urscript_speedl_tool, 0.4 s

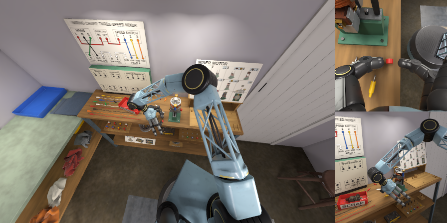R -47 781 474, 64 76 -8, -13 0 -99, 29, tips 0 -27 158, 30 124 157, 0 25 160, -30 125 157. Camera 807, 0 81 58, 100 0 0

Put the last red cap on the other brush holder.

speedl(in_tool([-0.010, -0.002, 0.016, 0.02, 0.00, -0.02]), a=5)
rq_move(207)
set_thumb([0.000, 0.000, 0.000])
set_index([0.000, 0.000, 0.000])
set_middle([0.000, 0.000, 0.000])
set_ring([0.000, 0.000, 0.000])
